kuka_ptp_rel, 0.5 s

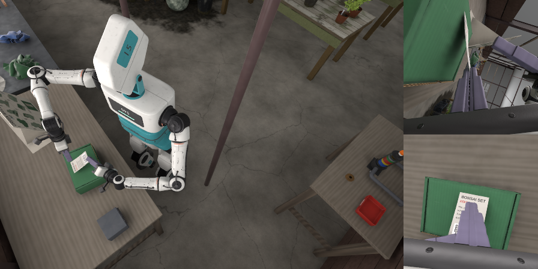R joints 91 60 -96 122 -100 73 -91, 434 -215 163, 21 12 -97, -41 -89 -20, 0. L joints 37 26 -68 94 117 -35 38, 372 -146 131, -7 -98 -20, 43 -21 88, 0. Torso joints 392. Base. Camera 543 572 1329, -48 -20 -85, -52 85 10

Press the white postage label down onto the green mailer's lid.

R: PTP_REL {A1 -8.54, A2 -1.53, A3 -3.88, A4 -2.69, A5 -9.75, A6 -7.23, A7 2.17}
L: PTP_REL {A1 -2.52, A2 -0.76, A3 0.82, A4 -2.40, A5 0.69, A6 -1.30, A7 -3.84}
L: GRIP(13.0)
